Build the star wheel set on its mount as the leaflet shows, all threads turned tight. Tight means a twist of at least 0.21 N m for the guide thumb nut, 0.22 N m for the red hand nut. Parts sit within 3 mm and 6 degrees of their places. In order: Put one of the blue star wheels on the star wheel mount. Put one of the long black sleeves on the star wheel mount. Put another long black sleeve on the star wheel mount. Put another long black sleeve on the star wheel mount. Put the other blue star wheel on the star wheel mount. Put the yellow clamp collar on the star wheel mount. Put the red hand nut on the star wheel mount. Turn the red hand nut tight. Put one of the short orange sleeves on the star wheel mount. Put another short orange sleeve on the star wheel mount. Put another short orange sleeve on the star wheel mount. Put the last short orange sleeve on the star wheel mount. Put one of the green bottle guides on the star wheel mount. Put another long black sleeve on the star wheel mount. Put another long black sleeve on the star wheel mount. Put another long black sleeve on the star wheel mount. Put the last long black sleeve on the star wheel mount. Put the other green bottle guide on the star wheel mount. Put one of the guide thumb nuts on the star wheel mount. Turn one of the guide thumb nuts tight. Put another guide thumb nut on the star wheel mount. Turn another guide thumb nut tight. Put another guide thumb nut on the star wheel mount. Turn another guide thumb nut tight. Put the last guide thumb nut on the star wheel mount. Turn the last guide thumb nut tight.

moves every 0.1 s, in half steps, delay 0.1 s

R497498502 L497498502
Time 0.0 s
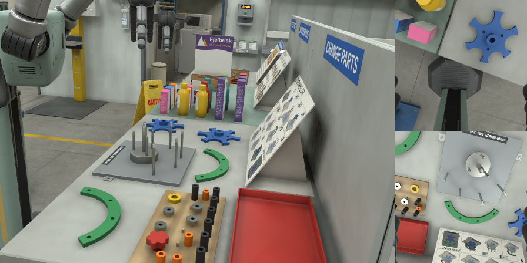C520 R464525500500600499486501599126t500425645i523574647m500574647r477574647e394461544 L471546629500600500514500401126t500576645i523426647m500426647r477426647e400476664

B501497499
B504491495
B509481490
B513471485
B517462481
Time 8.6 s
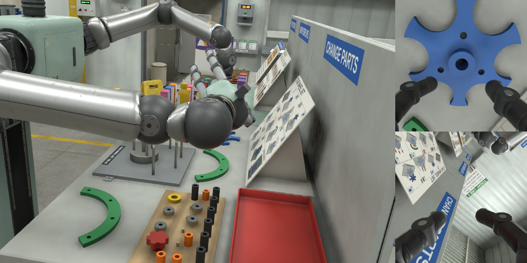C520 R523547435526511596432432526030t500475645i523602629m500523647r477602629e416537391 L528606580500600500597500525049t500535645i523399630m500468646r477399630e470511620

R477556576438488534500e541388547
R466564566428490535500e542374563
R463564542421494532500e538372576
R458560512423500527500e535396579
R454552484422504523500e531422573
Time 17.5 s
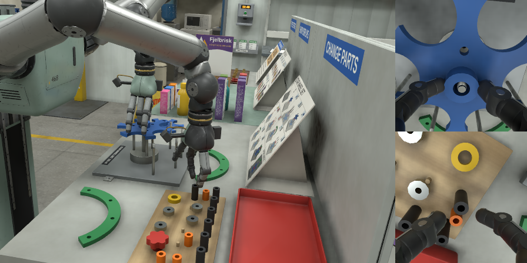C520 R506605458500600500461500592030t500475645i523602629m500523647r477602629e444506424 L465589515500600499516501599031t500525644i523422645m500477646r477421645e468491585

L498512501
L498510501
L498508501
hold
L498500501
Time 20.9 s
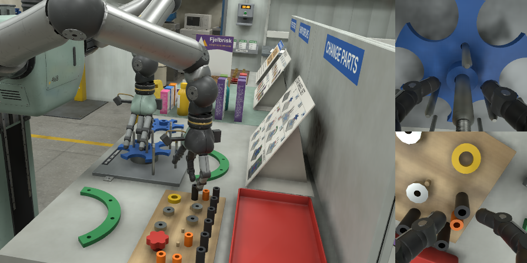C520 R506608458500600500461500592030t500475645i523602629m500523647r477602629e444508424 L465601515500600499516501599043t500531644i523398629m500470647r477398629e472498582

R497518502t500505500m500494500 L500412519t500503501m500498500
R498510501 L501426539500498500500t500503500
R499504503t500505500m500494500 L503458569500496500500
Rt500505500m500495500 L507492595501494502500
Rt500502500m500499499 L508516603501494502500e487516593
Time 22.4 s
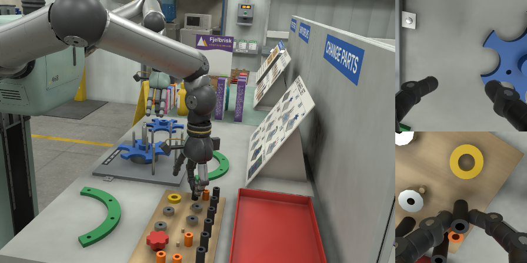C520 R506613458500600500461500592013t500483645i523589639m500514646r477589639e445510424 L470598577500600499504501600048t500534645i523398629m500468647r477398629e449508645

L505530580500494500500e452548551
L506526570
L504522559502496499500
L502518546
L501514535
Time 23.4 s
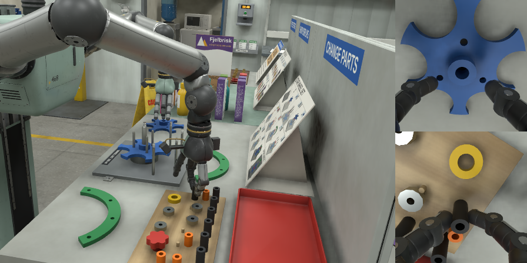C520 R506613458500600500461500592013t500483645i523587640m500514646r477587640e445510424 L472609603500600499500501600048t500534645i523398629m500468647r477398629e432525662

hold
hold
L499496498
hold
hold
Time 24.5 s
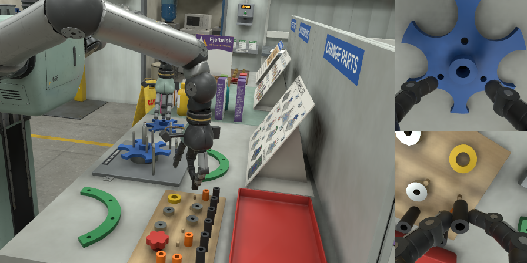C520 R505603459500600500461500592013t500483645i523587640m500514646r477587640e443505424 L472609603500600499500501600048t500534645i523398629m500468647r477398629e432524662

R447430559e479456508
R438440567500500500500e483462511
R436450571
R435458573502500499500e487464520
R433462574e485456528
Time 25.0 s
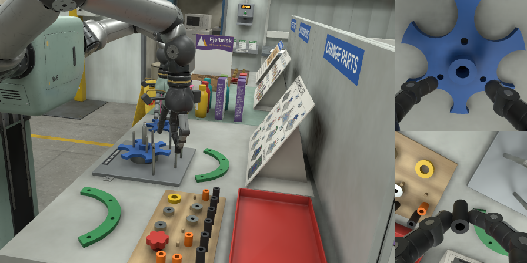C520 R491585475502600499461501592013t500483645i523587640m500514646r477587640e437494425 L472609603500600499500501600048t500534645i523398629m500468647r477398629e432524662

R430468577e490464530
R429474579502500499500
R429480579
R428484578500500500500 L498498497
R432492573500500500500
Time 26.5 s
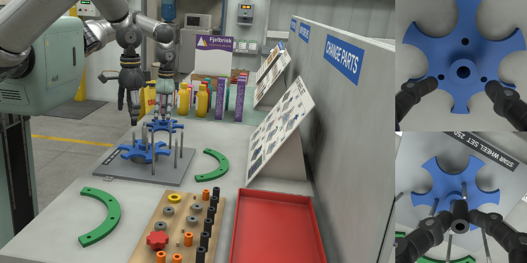C520 R455584516505600500462502592013t500483645i523587640m500514646r477587640e441486446 L472609603500600499500501600048t500534645i523398629m500468647r477398629e433524662

R497512502
R496522505
R495520503
R496512500501500502500
R497506499
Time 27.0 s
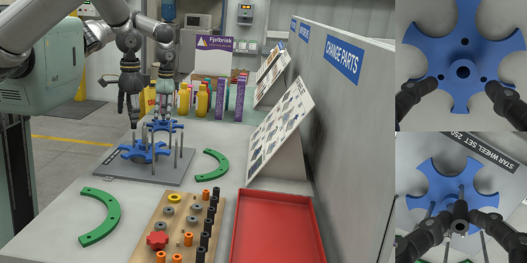C520 R455588517504600500462502592013t500483645i523587640m500514646r477587640e443488447 L472609603500600499500501600048t500534645i523398629m500468647r477398629e433524662

R499504498
R496506498
R496508498
R497508499
R497508499
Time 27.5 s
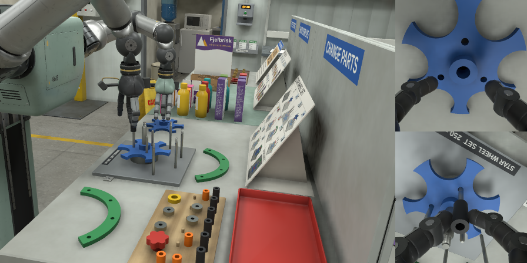C520 R455590517504600501462501592013t500483645i523587640m500514646r477587640e444489447 L472609603500600499500501600048t500534645i523398629m500468647r477398629e433524662

hold
hold
hold
R499510498t500506498i500497501m500491497r500497501
R499522498i500495502m500490496r500495503e508506509
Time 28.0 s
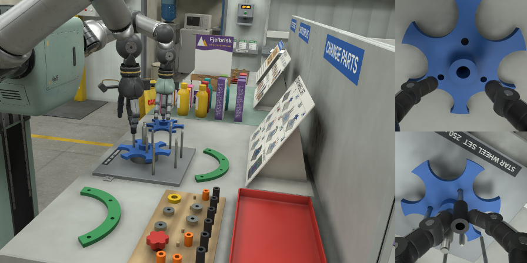C520 R455591517504600501462501592013t500483645i523587640m500514646r477587640e445490448 L472609603500600499500501600048t500534645i523398629m500468647r477398629e433524662

R498530497t500507497i500494503m500489496r500494503e510512513
R496532498i500495503r500494503
R496534498500500500500i500496502
R497532499r500497501
R497526499
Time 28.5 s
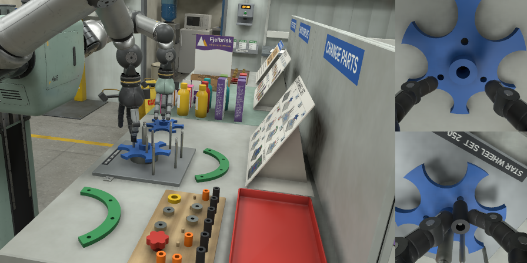C520 R455599517504600500462501592012t500484644i523580644m500513646r477580644e448494450 L472609603500600499500501600048t500534645i523398629m500468647r477398629e433524662

R496516498t500505498m500492497
R496506498t500502499m500497499r500501500
Rt500499500i500501500m500501500
hold
Rt500499500m500501500
Rt500499500m500501500
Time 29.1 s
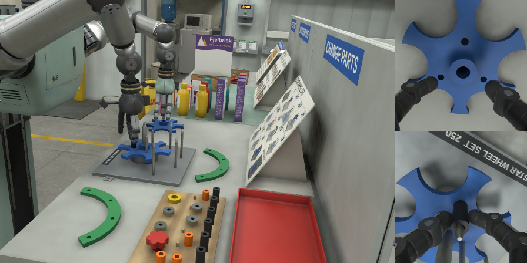C520 R455603517504600500462501592015t500482644i523580644m500515646r477579645e450496451 L472609603500600499500501600048t500534645i523398629m500468647r477398629e433524662

Rt500497500m500503500
Rt500496500m500504500
Rt500497500i500505497m500504500r500506497
Ri500513492m500503500r500514492
Ri500515491m500502500r500514492
Ri500515490r500513491
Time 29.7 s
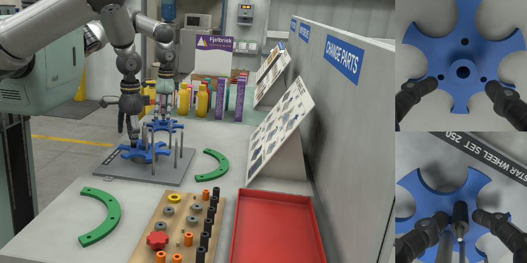C520 R455603517504600500462501592023t500478644i523585642m500519646r477585642e450496451 L472609603500600499500501600048t500534645i523398629m500468647r477398629e433524662

Ri500511492m500501500r500511492
Rt500499500i500507494r500508493
hold
R499494498i500502498
R499470498r500502499
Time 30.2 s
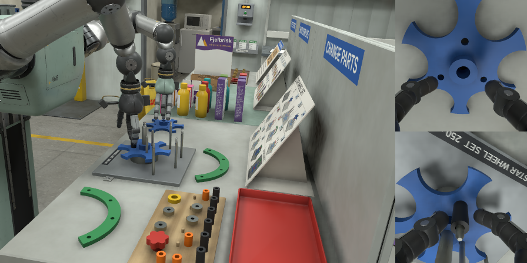C520 R455603517504600500462501592025t500478645i523601630m500521646r477601631e450496451 L472609603500600499500501600048t500534645i523398629m500468647r477398629e433524662

R500442496500496500500t500498500m500502500
R502430477500482500500
R511434453498466501500e455460450
R529452430498452501500e454470441
R547474417498444501500
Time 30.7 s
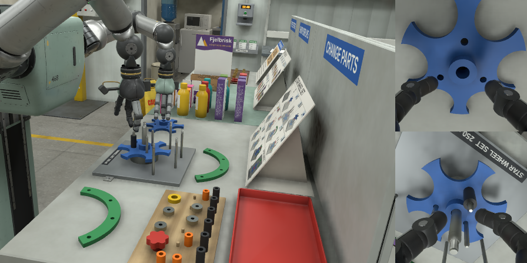C520 R456590512504600500450501586029t500476645i523602629m500522647r477603629e442489443 L472609603500600499500501600048t500534645i523398629m500468647r477398629e433524662

R559490414497440502500
R565498415497438502500
R567502418497438499500i500501500
R566506421497440499500e488504477
R567510423497440499500e494502487
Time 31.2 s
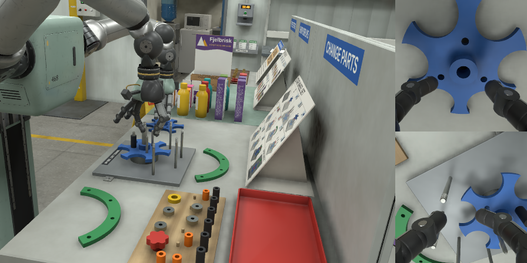C520 R473587490502600501412501547029t500476645i523602629m500523647r477603629e435488429 L472609603500600499500501600048t500534645i523398629m500468647r477398629e432524662

R570514423497438499500e501506494
R573518424498438501500e509512499
R575520427498438501500e520532495
R575522432499440498500e531548493
R575528435499440498500e537552498
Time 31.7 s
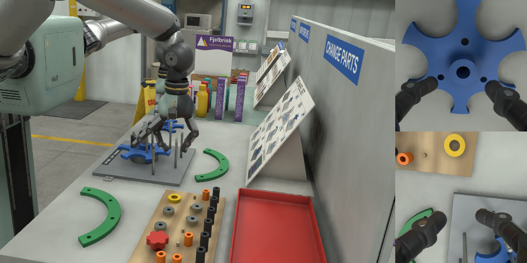C520 R493591470500600500400500492029t500476645i523603629m500523647r477603629e436492426 L472609603500600499500501600048t500534645i523398629m500468647r477398629e432524662

R573532443500442500500e539546513
R569534455498446501500e541544524
R562534471497454499500e541544528
R552534484499460498500
R537532498499468498500e531534530
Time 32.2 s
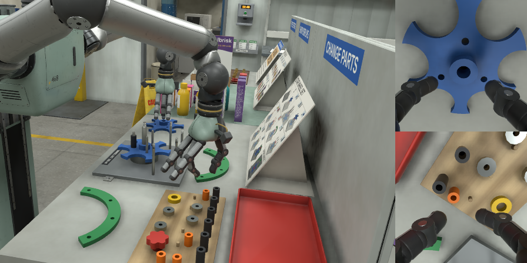C520 R513600456499600500417499444029t500476645i523603629m500523647r477603629e446504429 L472609603500600499500501600048t500534645i523398629m500468647r477398629e432524662

R526526507499476498500e524534523 L497498499
R511514507
R501502502502496499500
hold
hold
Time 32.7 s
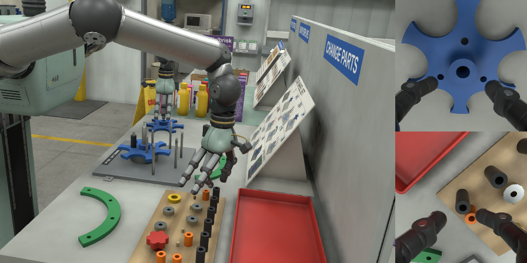C520 R519606457499600500429500430029t500476645i523603629m500523647r477603629e450510434 L472609603500600499500501600048t500534645i523398629m500468647r477398629e432524662

R498512497
R497524495
R497528495
R498524497t500501500m500498500
R496516498t500504500m500495500
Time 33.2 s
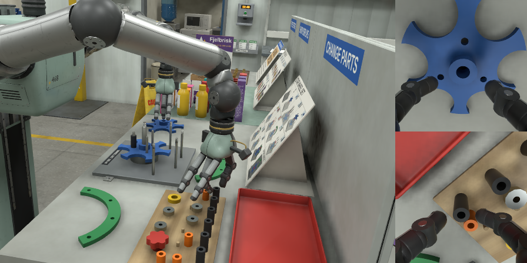C520 R519610456500600500429500430029t500476645i523603629m500523647r477603629e451512433 L472609603500600499500501600048t500534645i523398629m500468647r477398629e432524662

R496510498
R497504499t500504500m500495500
Rt500504500m500495500
Rt500504500
Rt500504500
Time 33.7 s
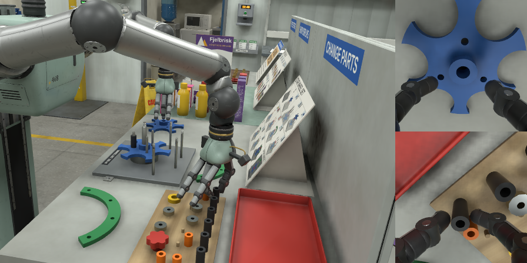C520 R519613456500600500429500430019t500480645i523603629m500516647r477603629e451514433 L472609603500600499500501600048t500534645i523398629m500468647r477398629e432524662

Rt500502500i500499501m500495499r500499501
Rt500503499i500496504m500493497r500496503
R497496499i500494505r500494505
R497474499t500504499i500494505m500493498r500494505
R492448503i500495504m500494499r500494505
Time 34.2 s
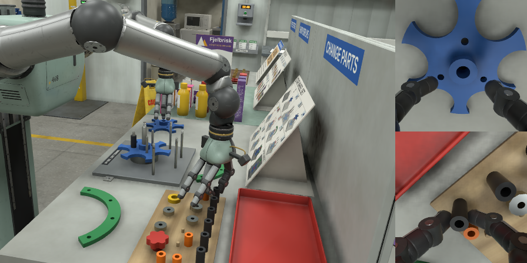C520 R519613456500600500429500430014t500482645i523599632m500513646r477599632e451514433 L472609603500600499500501600048t500534645i523398629m500468647r477398629e432524662

R477436519i500495504r500494505
R456436539i500496503m500494498r500496503
R441442556r500499500
R431448564
R427458569
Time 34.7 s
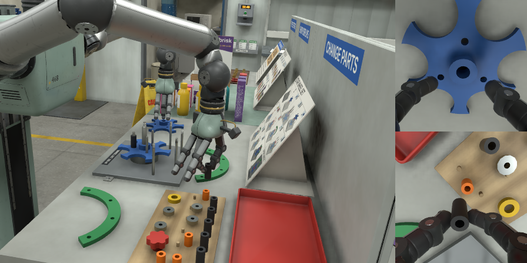C520 R511597464500600500429500430013t500482645i523593637m500513647r477591639e446504430 L472609603500600499500501600048t500534645i523398629m500468647r477398629e432524662

R424464571e486470504
R423468574e484458517
R423472574e487462520
R423476574
R422478572
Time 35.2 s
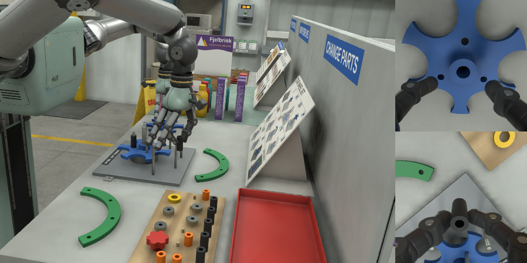C520 R491588484500600500429500430013t500482645i523592638m500513647r477588640e441494431 L472609603500600499500501600048t500534645i523398629m500468647r477398629e432524662

R427482569
R431488564
R437496558
R448502549m500495498r500506496
R465512531
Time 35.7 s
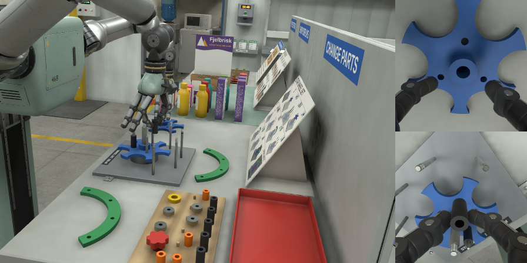C520 R472584503500600500429500430013t500482645i523592638m500513647r477588640e442491437 L472609603500600499500501600048t500534645i523398629m500468647r477398629e432524662

R478520518
R490516506
hold
hold
hold
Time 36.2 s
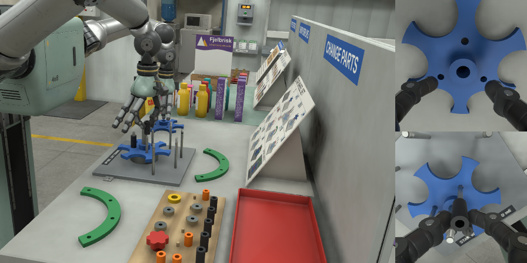C520 R467588508499600500429500430013t500482645i523592638m500514647r477594636e444493440 L472609603500600499500501600048t500534645i523398629m500468647r477398629e433524662

R499502498498500501500i500499501m500494498r500499500
R499506498
R498508497498500501500
R498506497i500502499r500496503
R499506498r500494504e501498506
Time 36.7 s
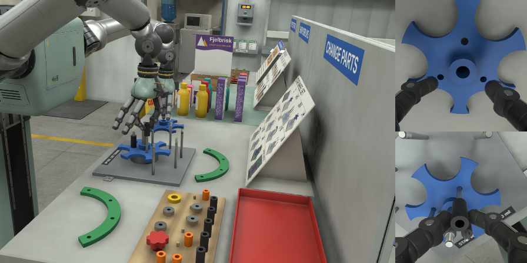C520 R467589507498600499429498430013t500482645i523592638m500514647r477593637e445493441 L472609603500600499500501600048t500534645i523398629m500468647r477398629e432524662

R497508499
R497508499r500498501
R496508498r500499500
hold
hold
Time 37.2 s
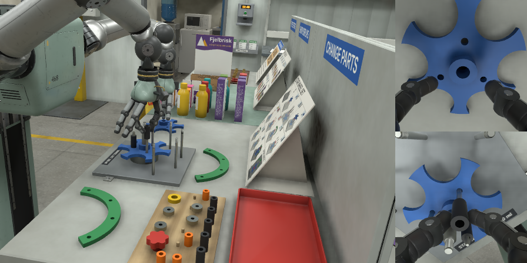C520 R467591507498600499429498430013t500482645i523592638m500514647r477587640e445493441 L472609603500600499500501600048t500534645i523398629m500468647r477398629e432524662

hold
R497508499
R497520499
R499528498
R499532498
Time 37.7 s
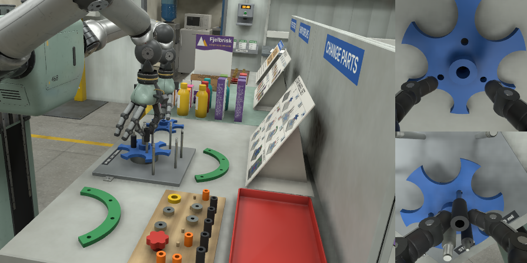C520 R467594508498600499429498430013t500482645i523592638m500514647r477587640e446495441 L472609603500600499500501600048t500534645i523398629m500468647r477398629e432524662

R496534498
R496534498
R497526499
R499516498t500503499i500501499m500496499
R498506497t500501500m500499500
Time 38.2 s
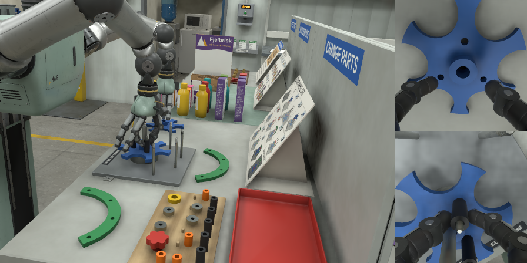C520 R467603508498600499429498430013t500482645i523592638m500513647r477587640e449500442 L472609603500600499500501600048t500534645i523398629m500468647r477398629e432524662

Rt500499500i500501500m500501500
hold
R497500499t500499500m500501500
Rt500499500m500501500
Rt500497500i500499501m500503500
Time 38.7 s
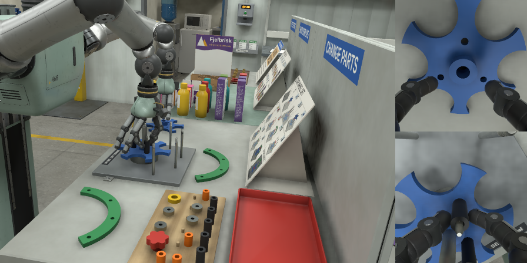C520 R467603507498600499429498430016t500481645i523592638m500515647r477587640e450501442 L472609603500600499500501600048t500534645i523398629m500468647r477398629e432524662

Rt500495500i500503498m500506500r500505497
Rt500496500i500507495r500510494
Rt500499500r500512492
Ri500507494r500509493
Ri500504497r500506495
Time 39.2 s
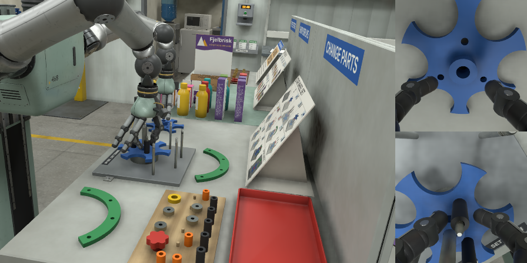C520 R467603508498600499429498430026t500477645i523597634m500521647r477597634e450501442 L472609603500600499500501600048t500534645i523398629m500468647r477398629e432524662

Ri500504497
Ri500504496
Ri500503497r500501499
Ri500504496
Ri500504496
R498494497
R498470497
R500444496t500499500
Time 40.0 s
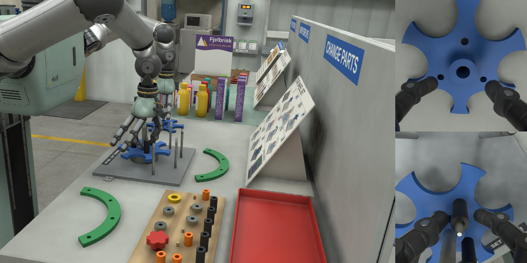C520 R467603507498600499429498430026t500478645i523599632m500521647r477602629e450500442 L472609603500600499500501600048t500534645i523398629m500468647r477398629e432524662

R510430482t500498500m500502500
R526434463e466464476
R545458439
R557482422i500504496
R561500417
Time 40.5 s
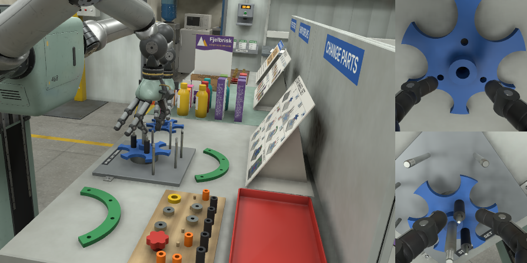C520 R473588500499600499429498430029t500476645i523599633m500523647r477603629e442493436 L472609603500600499500501600048t500534645i523398629m500468647r477398629e432524662

R564506413
R562512414
R560514418i500504496
R561518417e500514486
R560520418e504514491
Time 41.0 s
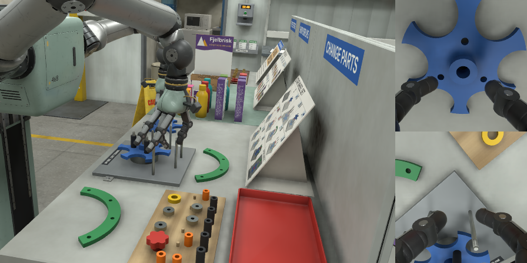C520 R491590477498600499429498430029t500476645i523598633m500523647r477603629e440496428 L472609603500600499500501600048t500534645i523398629m500468647r477398629e432524662

R561524417501500497500e510520494
R559526421i500504496e513522499
R554526424
R549526432
R543526440
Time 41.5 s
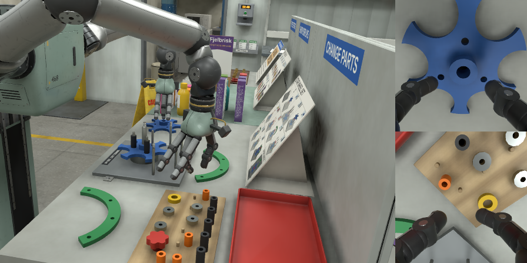C520 R507597456499600500429499430029t500476645i523598633m500523647r477603629e442501426 L472609603500600499500501600048t500534645i523398629m500468647r477398629e432524662

R534526453i500504496e521540503
R524526464e519540500
R516524473
R508514486
Ri500504496
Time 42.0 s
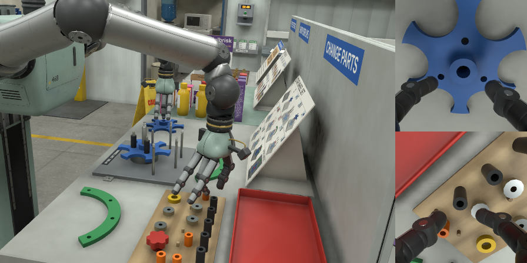C520 R517604444499600500429499430029t500476645i523598634m500523647r477603629e447509427 L472609603500600499500501600048t500534645i523398629m500468647r477398629e432524662

hold
hold
R497510502
R497524502502502499500
R497530502i500504497
